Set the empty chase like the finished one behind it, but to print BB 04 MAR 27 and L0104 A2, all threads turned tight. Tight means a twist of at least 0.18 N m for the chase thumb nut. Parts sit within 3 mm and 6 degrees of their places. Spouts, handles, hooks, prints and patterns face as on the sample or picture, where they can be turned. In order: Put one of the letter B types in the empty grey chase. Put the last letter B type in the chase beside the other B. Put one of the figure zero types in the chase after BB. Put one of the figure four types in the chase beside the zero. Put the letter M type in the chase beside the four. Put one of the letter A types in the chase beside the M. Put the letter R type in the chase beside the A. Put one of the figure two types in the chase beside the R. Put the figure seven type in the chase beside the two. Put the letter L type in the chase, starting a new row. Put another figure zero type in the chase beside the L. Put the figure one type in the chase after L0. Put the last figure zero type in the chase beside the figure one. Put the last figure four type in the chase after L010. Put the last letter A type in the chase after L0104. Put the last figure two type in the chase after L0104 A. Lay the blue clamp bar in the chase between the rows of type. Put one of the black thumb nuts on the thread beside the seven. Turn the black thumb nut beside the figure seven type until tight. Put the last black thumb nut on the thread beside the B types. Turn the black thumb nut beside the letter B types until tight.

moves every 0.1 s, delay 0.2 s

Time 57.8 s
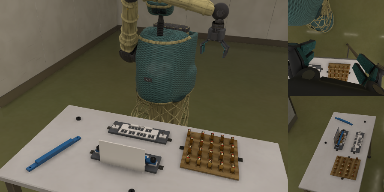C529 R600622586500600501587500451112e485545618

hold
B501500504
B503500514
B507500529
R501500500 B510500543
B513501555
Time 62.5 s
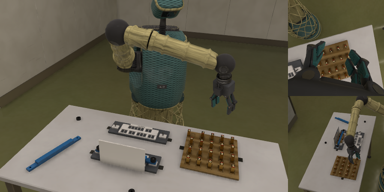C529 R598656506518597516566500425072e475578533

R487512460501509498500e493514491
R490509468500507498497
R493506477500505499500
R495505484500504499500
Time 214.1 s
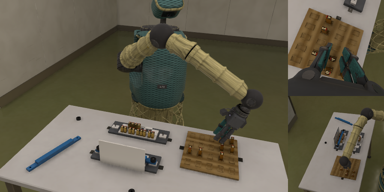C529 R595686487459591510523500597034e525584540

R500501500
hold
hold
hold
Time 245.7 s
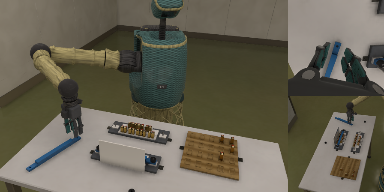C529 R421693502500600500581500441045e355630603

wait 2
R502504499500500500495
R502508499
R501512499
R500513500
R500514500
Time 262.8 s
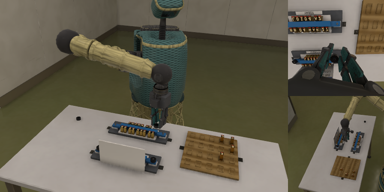C529 R523667490499600499586500449025e415593542

R511533530501482500500
R508533523501487500500
R505530516501491500500
R504524510501494500500
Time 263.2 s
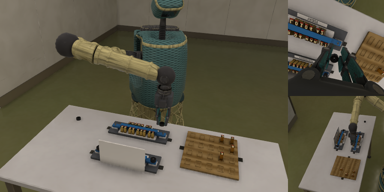C529 R529679507500600499598500481025e415597540

R502518505500497500500
R501512502
R500508501
hold
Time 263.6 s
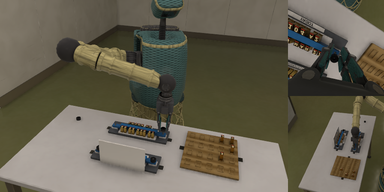C529 R531690512499600500600501490025e417602537

R500501500500499500500
hold
hold
hold
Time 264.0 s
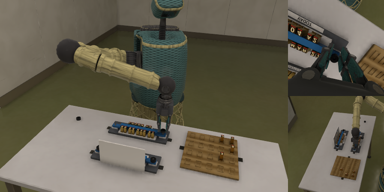C529 R531692512500600500600500491025e417602536

R501500501
R501501501
R501503501
R501504500
R500504500
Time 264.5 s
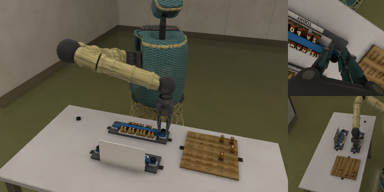C529 R531692512500600500600500491025e417602536

R500505500
R500507500
R501506499
hold
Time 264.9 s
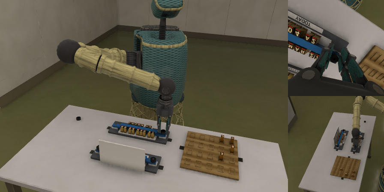C529 R531694512500600500600500491025e417603536

hold
R502503499500515499500
R504504499500530499500
R506504498501541500500
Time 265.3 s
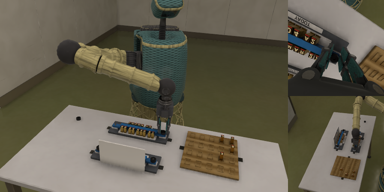C529 R531694512500600500599500488025e417603535

R506504497501548499500
R506504495501553499500
R505504494501555499500
R504504494500555499500
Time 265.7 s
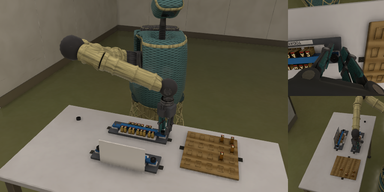C529 R533695511500600500573500432025e421598536

R502504493500555499500
R501504493501555499500
R499504494500556499500
R497504494500556499500
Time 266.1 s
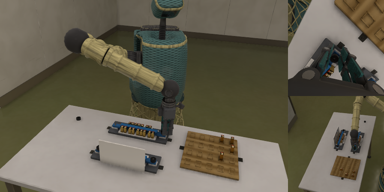C529 R535695508500600500500500400025e427590537

R496504495501557500500
R495504496501558500500
R494504498500558499500
R493504500500558499500
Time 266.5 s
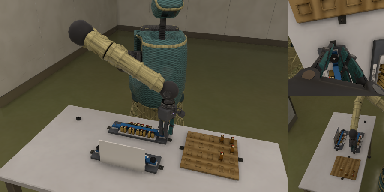C529 R533695505500600500434500425025e432582541

R493504501501558500500
R494504503501553500500
R495504504500544500500
R498504504500530500500
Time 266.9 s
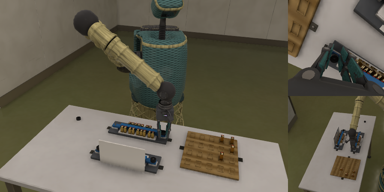C529 R530695504500600500401500511025e437572547

R500504503500514500500
hold
hold
R503501501500486500510
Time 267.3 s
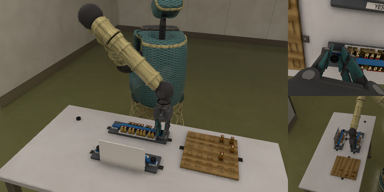C529 R528695504500600500411500545025e442565551

R505499499500470500506
R507499499500456500500
R508499500500447500500
R508500502500443501500
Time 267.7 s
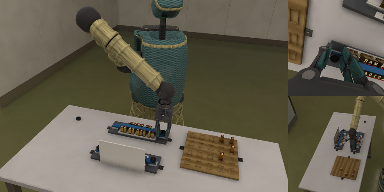C529 R530694504500600500401500517031e439568549

R508500503499442501500
R507500504499442500500
R506500506500442500500
R504500507500443500500
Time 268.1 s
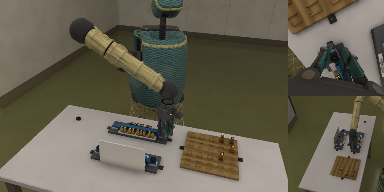C529 R533694505500600500422500437031e433580542

R503500508500444500500
R501500508500445500500
R499500508500445500500
R498500507500445501500
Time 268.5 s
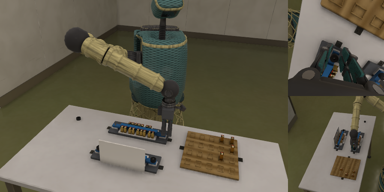C529 R535694508500600500496500400031e427589538

R497500507500445501500
R495501506500445500500
R494500505500447500500
R494500504500452500500
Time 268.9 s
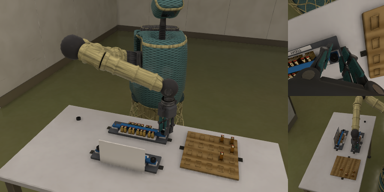C529 R533694511500600500571500429031e422597536

R495500503500458501500
R498501501500479500494
R501500499500508500500
R504500498500532500491
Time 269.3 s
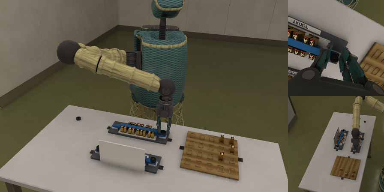C529 R531694512500600500599500487031e417604535

R507500498500546500500
R507500496500552500500
R506500495500554500500
R505500494500554499500
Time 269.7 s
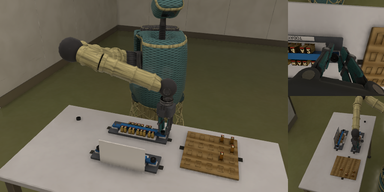C529 R533694511500600500581500441024e419600536

R504500493500555499500
R502500492500556499500
R501500492500555500500
R499500492500555500500
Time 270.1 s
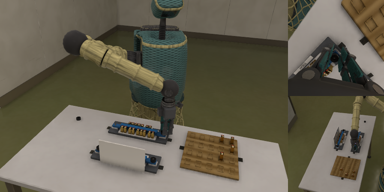C529 R534694509500600500512500401024e425592537

R497500493500556500500
R496500493500556500500
R495500495500555500500
R494500496500555500500
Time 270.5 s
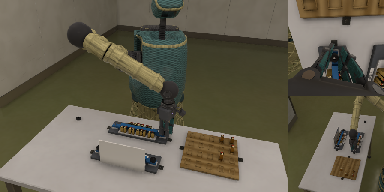C529 R533695505500600501435501424024e430584540

R493500498500556500500
R492500499500558500500
R493500501500552500500
R495500501500541500510
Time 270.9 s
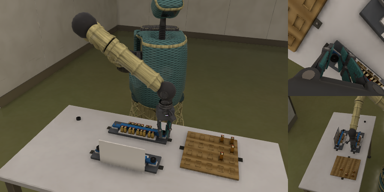C529 R530695504501600500400501498024e435574545

R499500501500515501504
R502499499500486501503
R505500499500462500500
R507500499500448500500
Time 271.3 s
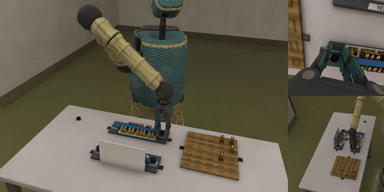C529 R529695504500600500408500538027e441566550

R508500500499444501500
R508500502499444501500
R507500504500444500500
R506500505500444500500
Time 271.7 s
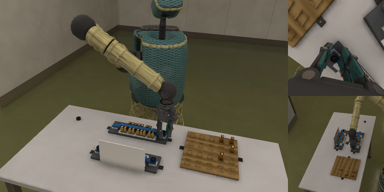C529 R532694504500600500406500465031e434576544

R505500507500444500500
R504500508500444500500
R502500508500444500500
R500501508500444500500
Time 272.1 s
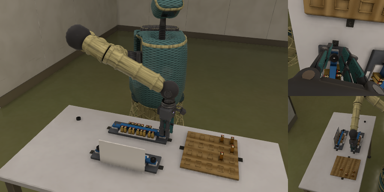C529 R534694507500600500463500407031e429586539

R499501507499445501500
R498500507499446501500
R496499507500447500500
R494500506500447500500
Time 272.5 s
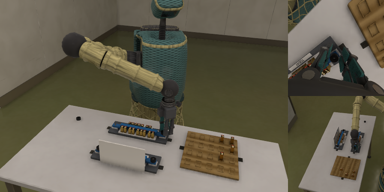C529 R534695510500600499544500410031e424595536

R493501504500447501500
R495500503500453501500
R496500502500464500493
R499500501500491500500
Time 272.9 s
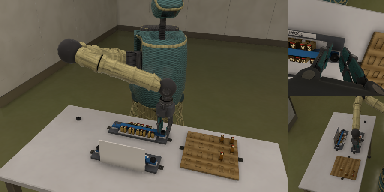C529 R532694512500600500595500468031e418602535

R502500499500519500488
R506500498500539500500
R507500496500549500500
R506500495501552500500
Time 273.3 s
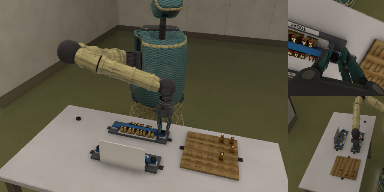C529 R532695512500600500595500468025e417603535

R505500494501553500500e511486502
R504500493500554500500e510485503
R503500492499555500500
R501500492499555500500
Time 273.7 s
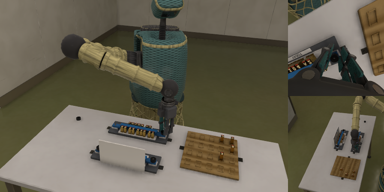C529 R534695510500600501545501411025e423597536

R500500492500555500500
R498500492500555500500
R496500493500555500500
R495500494500555500500
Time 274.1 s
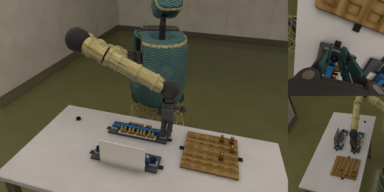C529 R534695507500600501465501406025e428589538

R494500495500557500500
R493500497500558500500
R492500499500558501500
R493500500500554501500
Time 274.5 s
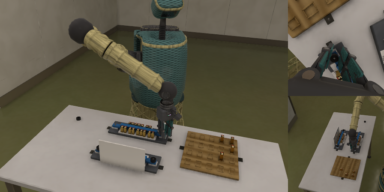C529 R532695504501600501407501464025e432580542

R494500501500546501500
R496500502500534500500
R498500501500518500500
hold
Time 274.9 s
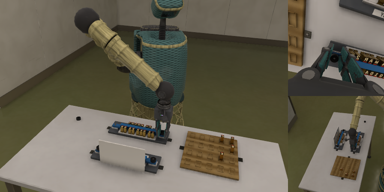C529 R529695504501600500407501536025e438570548

hold
R503500499500486501510
R505500499500470501506
R507500499500455500500
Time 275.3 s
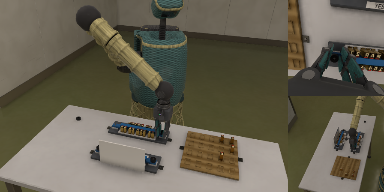C529 R528695504500600500410501543025e440567550

R507500500500446500500
R507500501500443500500
R508500503500443500500
R507500505500443500500
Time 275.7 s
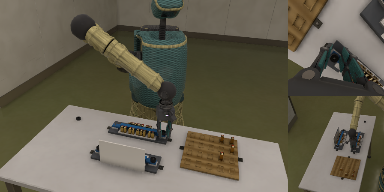C529 R531695504500600500403500475031e434576544

R506500506499444500500
R504500507499445500500
R503500508500445501500
R501500508500445501500
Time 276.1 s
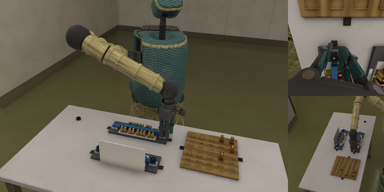C529 R534695506500600500454500411031e429587539

R500500507500445500500
R498501508500445500500
R496500507500447500500
R496500506500448500500
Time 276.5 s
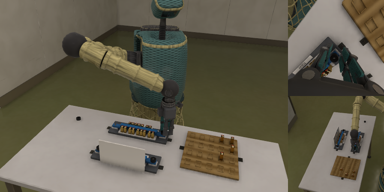C529 R534694509500600500534500406031e424595536

R495500505500447501500
R494500504499450501500
R494500503500457500500
R497500501500474500494
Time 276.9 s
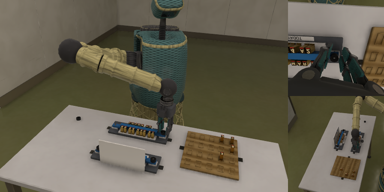C529 R532695512500600500591500458031e419602535

R501500499500502500500
R505500499500528500488
R506500498500544500500
R507500496500552500500
